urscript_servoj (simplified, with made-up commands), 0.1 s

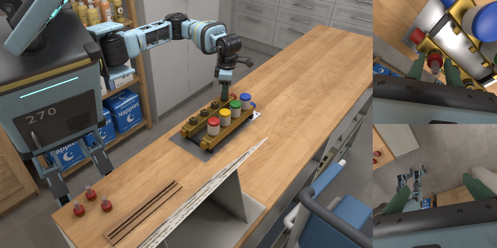R joints 39 132 6 117 -42 92 -157, 307 -394 345, 0 0 -100, 0 -100 0, 110. L joints 125 107 -98 111 -92 95 45, 292 590 94, 0 0 -100, 66 -75 0, 40. Torso joints 440. Base. Camera 989 -93 763, -62 43 -65, 59 80 -3
right: servoj([0.6869, 2.3119, 0.1014, 2.0345, -0.7402, 1.5999, -2.7394])
right: rq_move(0)
left: servoj([2.1763, 1.8731, -1.7039, 1.9315, -1.6033, 1.6555, 0.7829])
left: rq_move(163)
set_torso([0.440])
set_base([0.000, 0.000, 0.0000])

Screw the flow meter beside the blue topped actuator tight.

left: servoj([2.1753, 1.8731, -1.7032, 1.9309, -1.6030, 1.6550, 0.7823])
left: rq_move(255)
set_base([0.000, 0.000, 0.0001])
